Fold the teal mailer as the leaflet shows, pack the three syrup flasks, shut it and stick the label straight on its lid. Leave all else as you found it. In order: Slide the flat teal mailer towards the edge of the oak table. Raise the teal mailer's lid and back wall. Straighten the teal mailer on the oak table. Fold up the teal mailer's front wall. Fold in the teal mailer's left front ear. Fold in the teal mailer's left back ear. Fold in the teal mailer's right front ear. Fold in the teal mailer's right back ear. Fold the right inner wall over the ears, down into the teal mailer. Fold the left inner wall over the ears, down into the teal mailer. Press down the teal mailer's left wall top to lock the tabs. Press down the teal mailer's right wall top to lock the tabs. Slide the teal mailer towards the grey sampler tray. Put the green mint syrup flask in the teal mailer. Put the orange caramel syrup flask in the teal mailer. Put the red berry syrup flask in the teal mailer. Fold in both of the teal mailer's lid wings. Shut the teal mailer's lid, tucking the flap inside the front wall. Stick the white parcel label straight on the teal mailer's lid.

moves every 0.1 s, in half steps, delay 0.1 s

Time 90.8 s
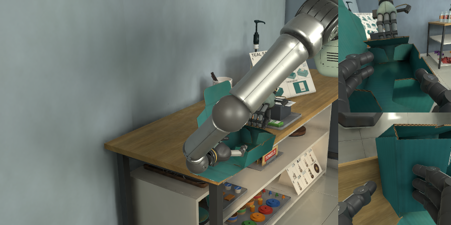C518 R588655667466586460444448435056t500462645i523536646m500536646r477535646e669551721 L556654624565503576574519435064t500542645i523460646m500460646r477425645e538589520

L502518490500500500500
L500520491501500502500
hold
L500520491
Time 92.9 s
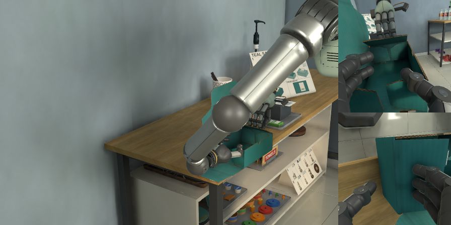C518 R588654667466586461444448435056t500462645i523536646m500536646r477536647e669551721 L556655623565503576573523436040t500518644i523460646m500460646r477433647e537589521

R495512498500502500500
R492514497 L502510495
R491510495502504499500 L502510495493498494500
R490506491
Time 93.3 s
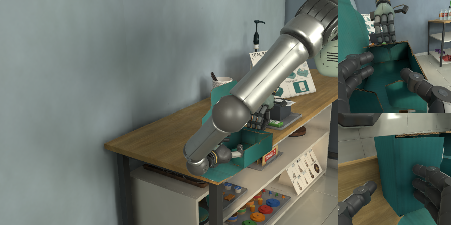C518 R586657667466585461444448436055t500462645i523536646m500535646r477538647e668552721 L556655623565503576574522436040t500517643i523460646m500460646r477432646e538589520

R488504488m500501501r500498500
R488502488
R490502487
R494502492
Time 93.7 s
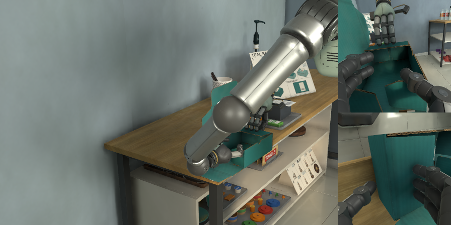C518 R584657664465586462443448436056t500462645i523536646m500536647r477537647e665554720 L556655623565503576574522436040t500517643i523460646m500460646r477432646e538589520

hold
Rr500499499
hold
Rr500499500
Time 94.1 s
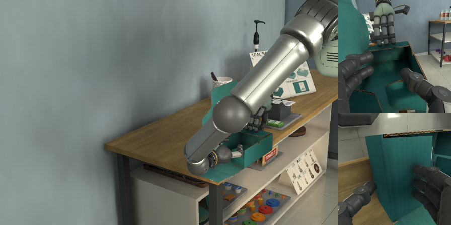C518 R583657664465586462443448436056t500462645i523536646m500536647r477536646e665554720 L556655623565503576574522436040t500517643i523460646m500460646r477432646e538589520

R499500498t500502500i500498500m500498500r500498500 L502510495
R498498496503500497500t500505500i500495500m500495500r500495500 L504508494
R497496493508500492500m500495500r500495500 L506508493493500494500
R494502492516500486500t500505500i500495500m500495500r500495500e447488493 L504508494
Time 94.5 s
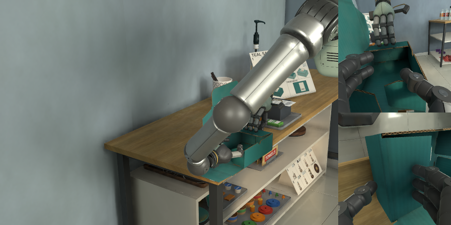C518 R583657663468587464442451435050t500465645i523533647m500533647r477533646e662553720 L556655622565504576574521436040t500517643i523460646m500460646r477432646e538589519

R494510492522500481500t500505500i500495500m500494500r500495500e424486487
R497516493523500479500t500505500i500495500m500494500r500495500 L500508496496500495500
R498516496523500479500i500498500m500498500r500499500
R500512500517500484500t500505499i500499500m500498499r500499500
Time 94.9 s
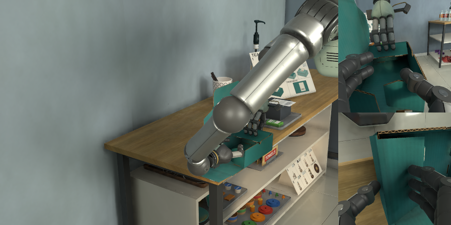C518 R582660662481596479436472428041t500470645i523528647m500528647r477528646e646551716 L556655622565503576574520436040t500517643i523460646m500460646r477432646e538589519

R500506500509500491500
Rt500505498i500496499m500496499r500496499
R503502501502500499500t500505499
Rt500504499
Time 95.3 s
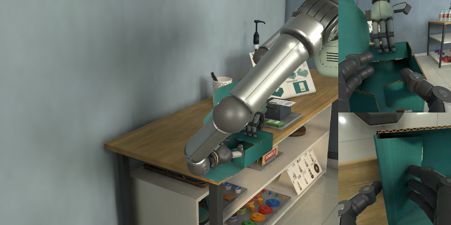C518 R582660663485597483435477427038t500472644i523528646m500528646r477528646e642551715 L556655622565503576574520436040t500517643i523460646m500460646r477432646e538589519

Rr500497500
Rm500497500
R502504499503500497500
R502512499509500491500
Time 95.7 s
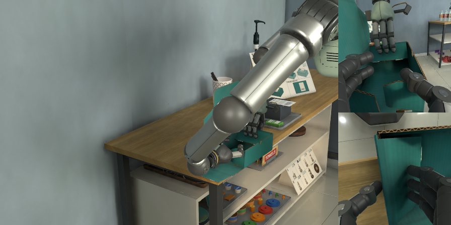C518 R582661663486598484435479427036t500473644i523526646m500527646r477527646e642551714 L556655622565503576574520436040t500517643i523460646m500460646r477432646e538589519

R502516499516500486500t500503500r500497500
R502518499521500482500t500503500i500498500m500498500
R503516501519500483500t500503500i500498500m500498500r500498500
R504512505514500487500m500497500r500498500
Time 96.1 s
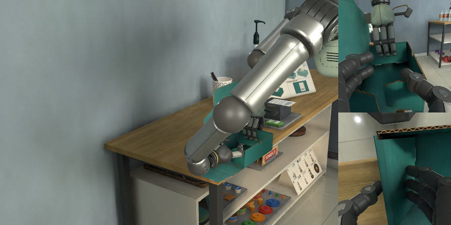C518 R583664663496600497434495425032t500475644i523524646m500525646r477525646e630552708 L556655622565503576574520436040t500517643i523460646m500460646r477432646e538589519

R505508507508500492500t500503500i500498501r500497500
Rt500503500r500498500
Rt500503500i500498500m500498500r500498500
Rt500503500i500497500m500497500r500497500
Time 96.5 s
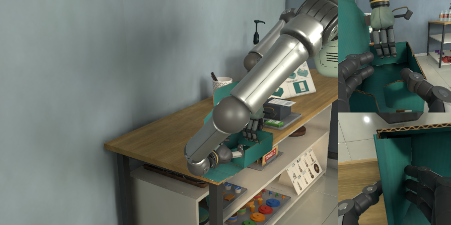C518 R583665664500600500434500425027t500478644i523523646m500523646r477523646e628552707 L556655622565503576574520436040t500517643i523460646m500460646r477432646e538589519

hold
Ri500497500m500497500
Rt500504499i500496499m500496499r500496499
Rt500505499i500496499m500496499r500496499
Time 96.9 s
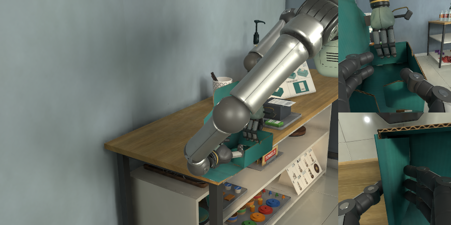C518 R583665664500600500433500425025t500479644i523522646m500522647r477522646e627552707 L556655622565503576574520436040t500517643i523460646m500460646r477432646e538589519

R503500501t500506498i500495499m500495499r500495499
R503500501t500506498m500495499
R503498503495500504500t500507498i500495499m500495499r500495499
R503496503488500512500t500508498i500495499m500495499r500495499
